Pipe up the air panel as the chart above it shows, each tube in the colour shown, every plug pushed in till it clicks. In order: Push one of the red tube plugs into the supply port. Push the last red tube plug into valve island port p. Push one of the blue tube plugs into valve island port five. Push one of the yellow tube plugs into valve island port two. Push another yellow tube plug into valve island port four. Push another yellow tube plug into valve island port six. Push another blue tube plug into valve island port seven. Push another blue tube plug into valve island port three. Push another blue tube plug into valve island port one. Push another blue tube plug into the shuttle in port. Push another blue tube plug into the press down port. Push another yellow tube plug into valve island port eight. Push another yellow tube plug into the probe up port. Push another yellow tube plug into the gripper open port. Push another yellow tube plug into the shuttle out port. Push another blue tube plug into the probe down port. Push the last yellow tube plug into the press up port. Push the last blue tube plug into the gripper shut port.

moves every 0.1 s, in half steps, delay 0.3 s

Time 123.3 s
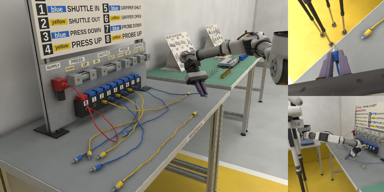C519 R577596550524571434406500466013e625531529

R536418467498540500500e580442456
R528420464498540500500e579452452
R522426463498540500500
R512434463500538500500
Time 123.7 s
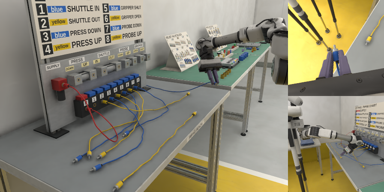C519 R586582546508571430401500488013e642517521

R502442464500538500500e558470453
R486452463500538502500e555488458
R470462463498540502500e552504466
R446470457498538500500e547522475
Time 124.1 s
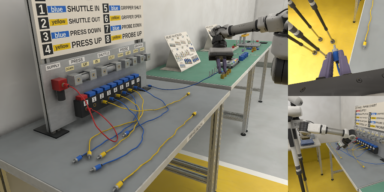C519 R589566538487571431402501519013e655508511

R429476452500536500500e539536486
R417480450500534502500e524526492
R411482451500532502500e512524500
R408486453500528502500e499510506
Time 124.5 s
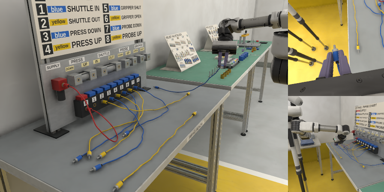C519 R582560530471571436409501542013e665512506

R406488454500526502500
R406490456500526500500
R406492456500526500500e477498517
R403494458500526500500e470498522
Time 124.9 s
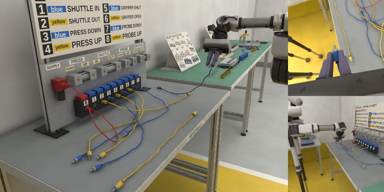C519 R562556519457571444421500562013e665513507

R403496460500526502500e466500525
R401498462502528502500e462492524
R401502464502532502500e455498527
R400508468502534500500e449494528
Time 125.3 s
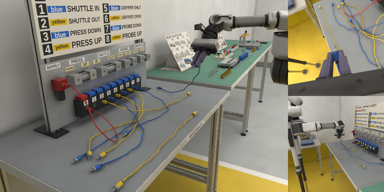C519 R545555511449571451432501573013e659511510

R401516472500534500500e440494531
R401524474500534500500e432494532
R403532476502534502500e422492530
R404538478502534502500e415484525
